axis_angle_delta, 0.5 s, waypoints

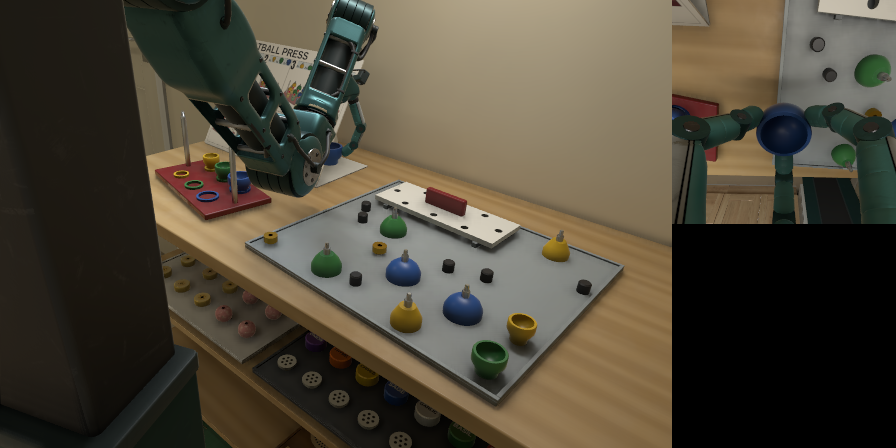R 547 -4 148, -2 1 -100, -77 -64 1, 43, tips 0 -30 152, 26 15 152, -26 15 152. Base. Camera -317 -308 468, 84 28 -47, 33 -94 3

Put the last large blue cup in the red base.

position: 1.7 19.2 0.7; rotation: -0.01 0.07 1.00 9.6; gripper: 2.8; thumb: 0.0 1.2 -0.4; index: -1.7 -0.9 -0.7; middle: 1.7 -0.9 -0.7
base: 0.0 0.0 0.0
